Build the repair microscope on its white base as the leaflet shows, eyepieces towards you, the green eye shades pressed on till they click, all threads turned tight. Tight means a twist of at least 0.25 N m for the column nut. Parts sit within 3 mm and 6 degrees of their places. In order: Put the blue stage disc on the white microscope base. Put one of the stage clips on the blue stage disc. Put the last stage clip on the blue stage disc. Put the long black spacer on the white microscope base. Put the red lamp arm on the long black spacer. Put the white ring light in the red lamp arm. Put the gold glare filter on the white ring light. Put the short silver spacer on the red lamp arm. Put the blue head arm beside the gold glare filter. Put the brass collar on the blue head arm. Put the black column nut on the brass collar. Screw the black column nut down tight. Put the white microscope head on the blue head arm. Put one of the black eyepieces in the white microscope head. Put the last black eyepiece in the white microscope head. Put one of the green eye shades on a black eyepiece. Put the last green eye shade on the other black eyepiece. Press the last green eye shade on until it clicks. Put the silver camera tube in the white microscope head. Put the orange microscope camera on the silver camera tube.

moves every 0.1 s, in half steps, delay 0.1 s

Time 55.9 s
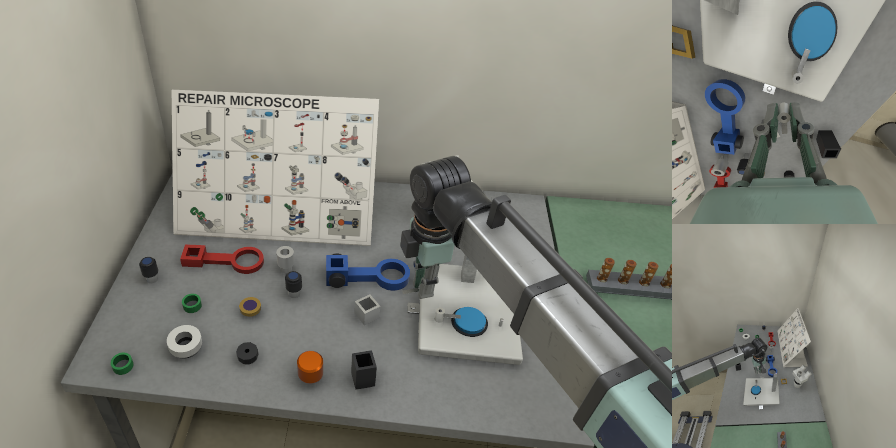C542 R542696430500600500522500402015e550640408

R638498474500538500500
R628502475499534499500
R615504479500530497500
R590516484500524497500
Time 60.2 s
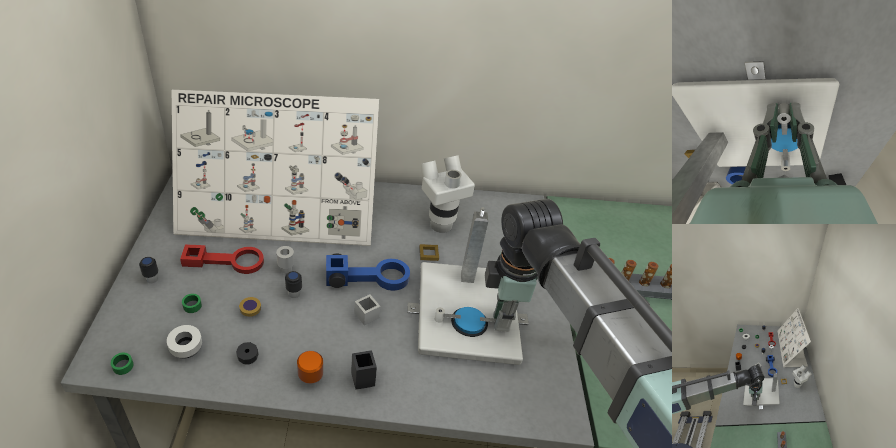C542 R575710424500600500489500401015e581652400

hold
hold
hold
R500478500500498500527
R497454500503494500500
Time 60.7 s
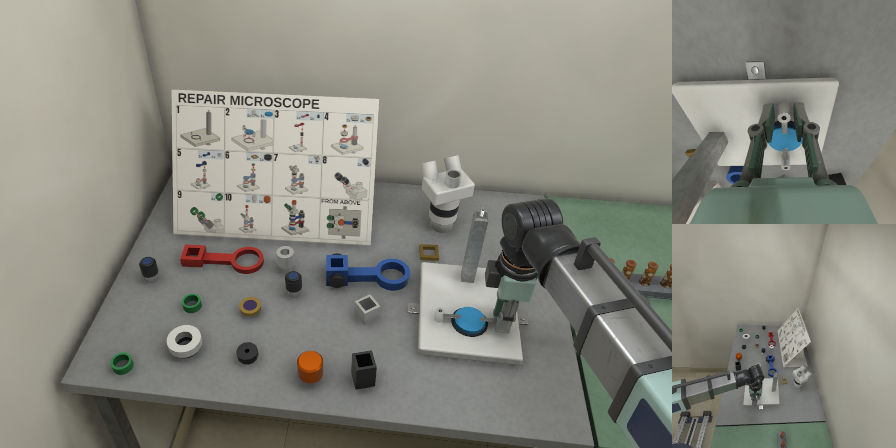C542 R575710424500600500489500401025e581652400

R490440496506484500500
R476444490511472500500
R445456477518452499500
R417468465526436498500
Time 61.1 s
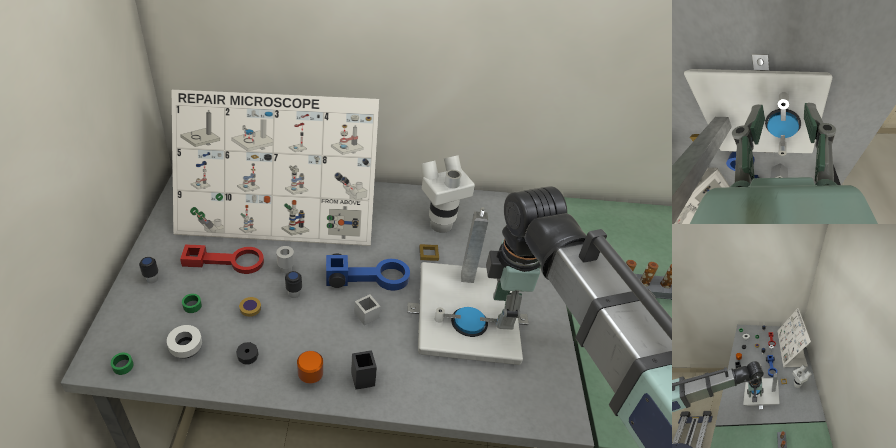C542 R574702423499600503496503400052e580645398

R398476456530422494500
R391482452533416491500
R391484452536412488500
R391486452537412484500
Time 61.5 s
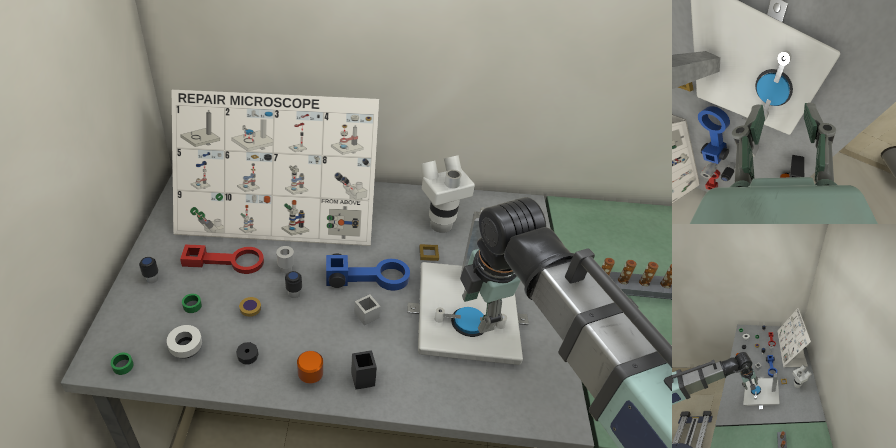C542 R559697417498598517535517408052e569642384

R392486454539414480500
R392488454539416474500
R392490454540418470500
R391490452540420467500
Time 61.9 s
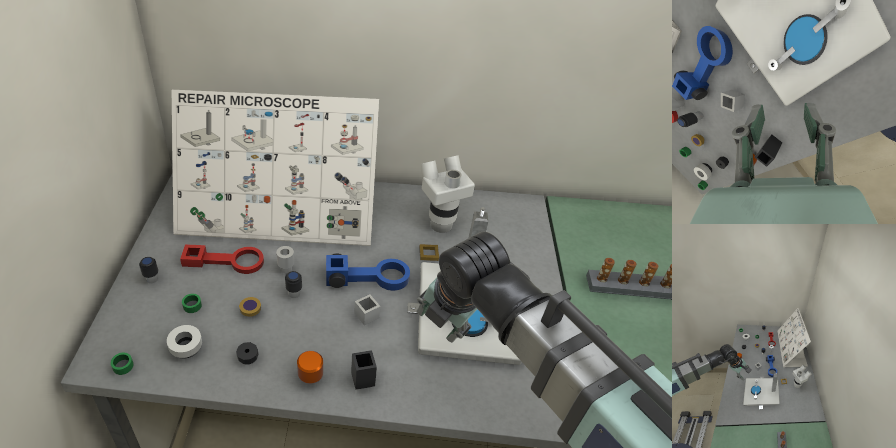C542 R541695410496593537576527441052e557643367

R391492452539422463500
R392494454536428463500
R405500458531440465500
R420510466525454471500
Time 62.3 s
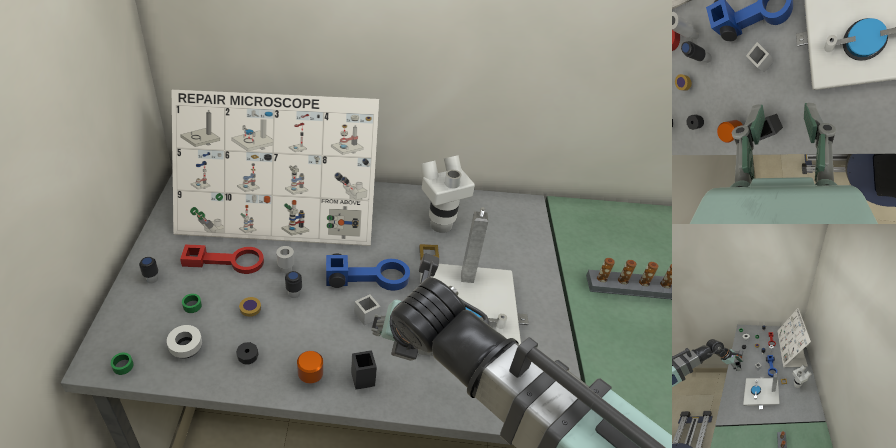C542 R523693402493584554598517486052e544646352

R451524478518466478500
R473534489513476485500
R492530497509486492500
hold
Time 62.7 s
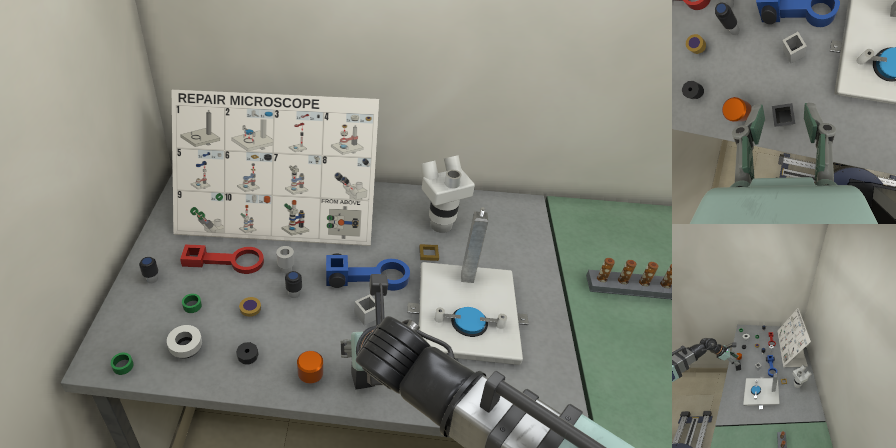C542 R513696397492578563599502510052e536651345

R500506500501498499500
hold
hold
R500516500500494500500
R500534503500488500500
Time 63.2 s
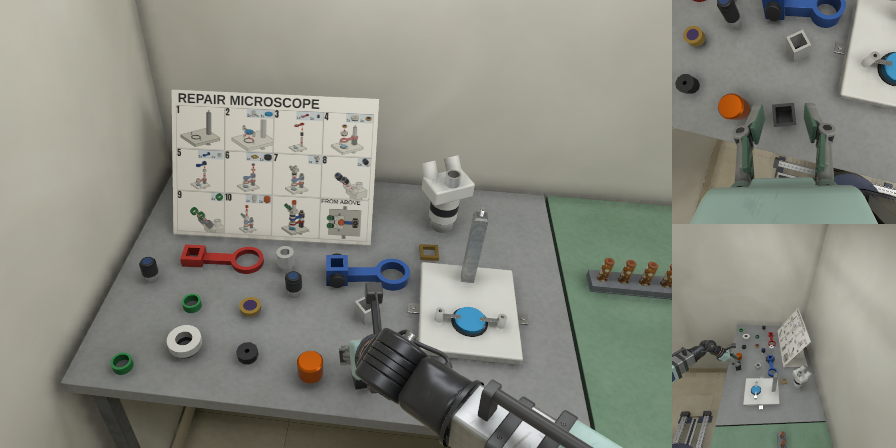C542 R513698397491576564599500513052e536653344

R500550503500488500500
R499556501
R499552499
R499542499
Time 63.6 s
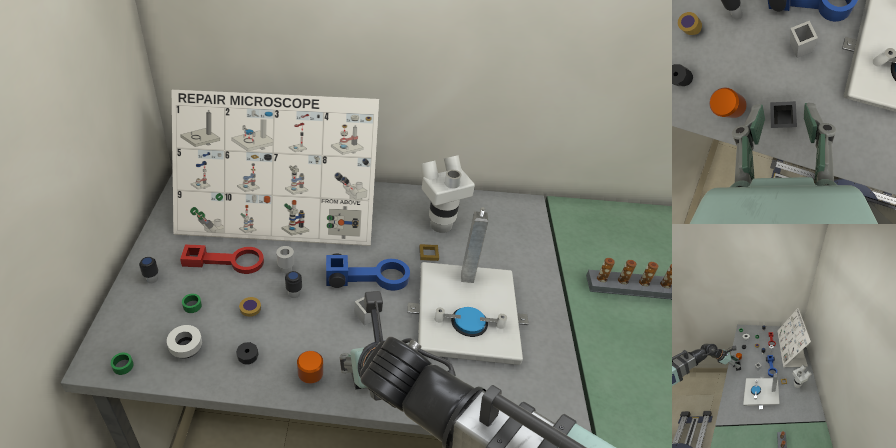C542 R513705398488576563598500519052e538659344

R500526500
hold
hold
hold
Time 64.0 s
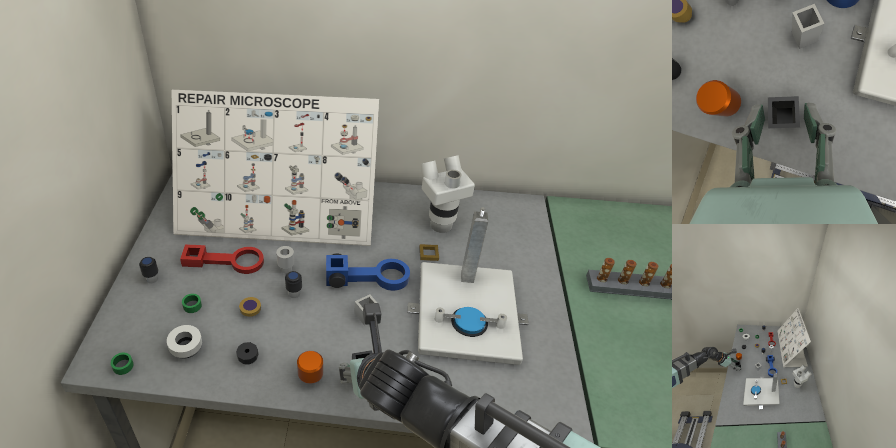C542 R513710398488576563598500519052e538663344

R500500500500500500460
R500500500500500500460
R500500500500500500460
R500500500500500500460
R500500500500500500490
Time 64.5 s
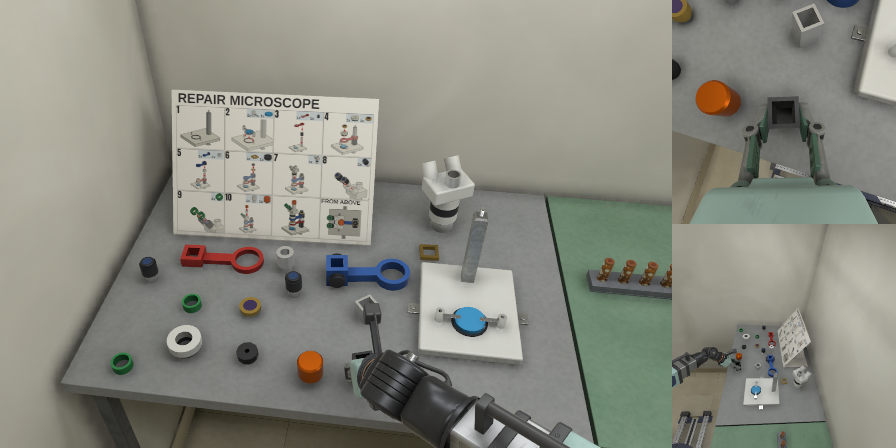C542 R513710398488576563598500519033e538663344

R500500500500500500490
R500500500500500500490
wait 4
R500478500
R501454501
R510436510500502500500
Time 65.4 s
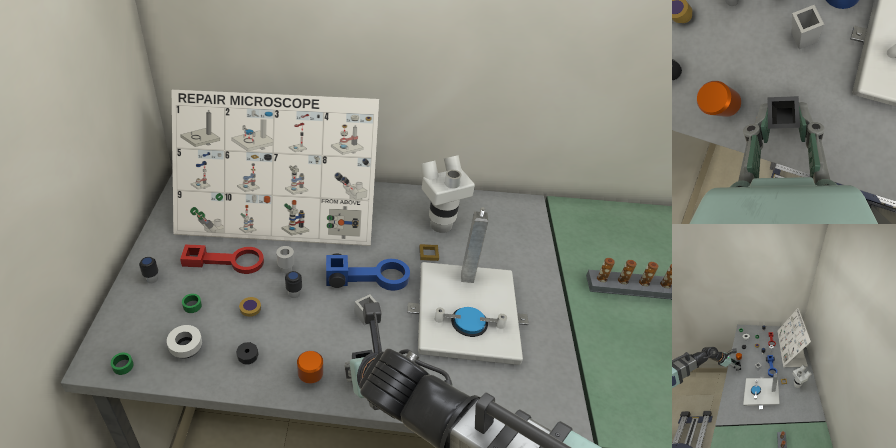C542 R513709398488576563598500519033e538663344

R521430522500504500500
R540428542500508500500
R559424559500510500500
R572420572500512500500
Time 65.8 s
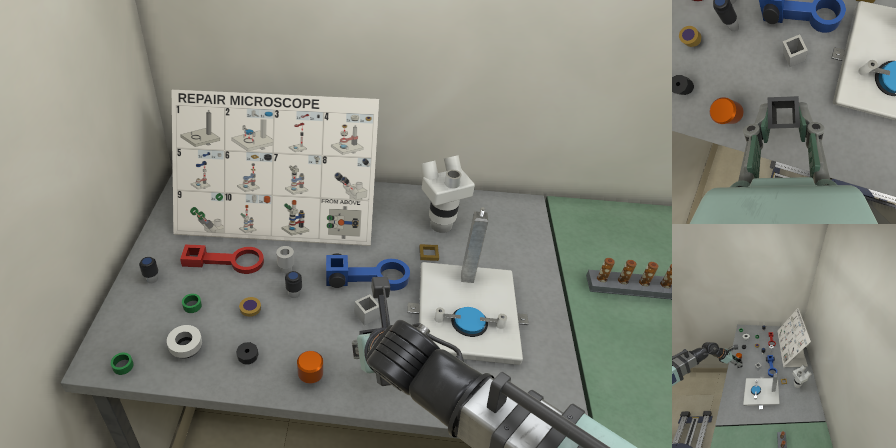C542 R517698402489577563599500516033e539654347

R579420580500512500500
R579422583500514500500
R580424584500514500500
R580424584500516500500
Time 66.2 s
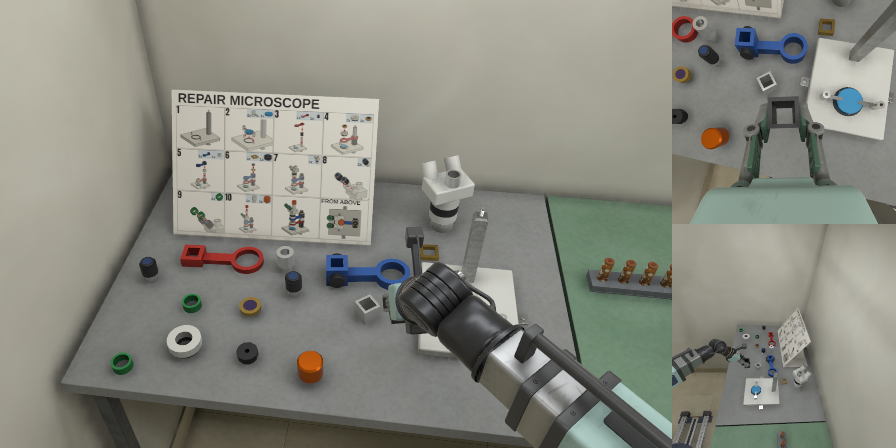C542 R529684414493577563600501510033e547643357

R581424585501516499500
R583424584501516499500
R583424584501514499500
R583424584501514499500
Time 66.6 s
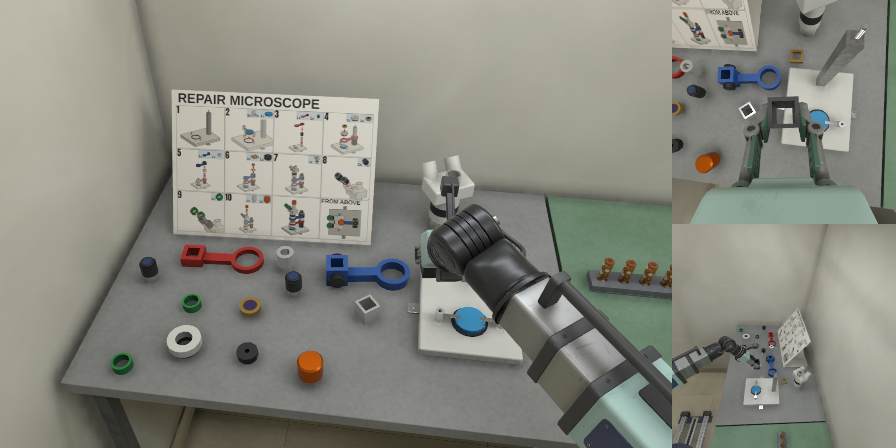C542 R543672428499577564600500501033e555633369

R580424584501514499500
R577428581501514499500
R573432577501512499500
R566442567501510499500
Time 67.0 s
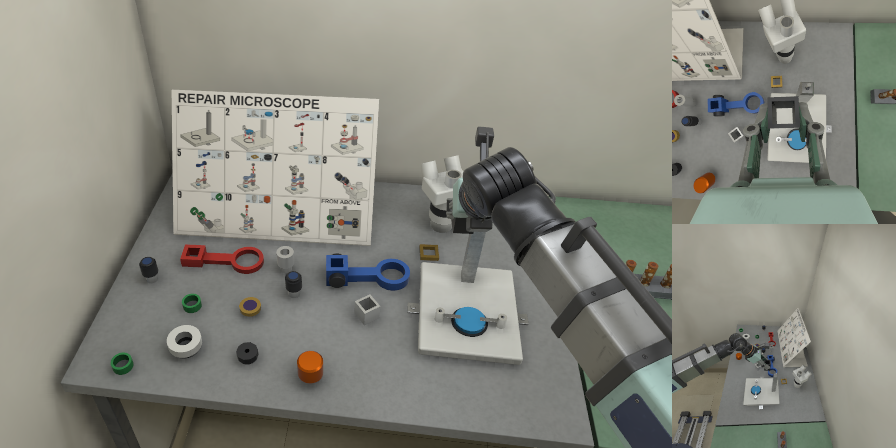C542 R556660442504577564600500493033e562622382

R554454556501508501500
R537482539501506501500
R521508522501506501500
R510532510
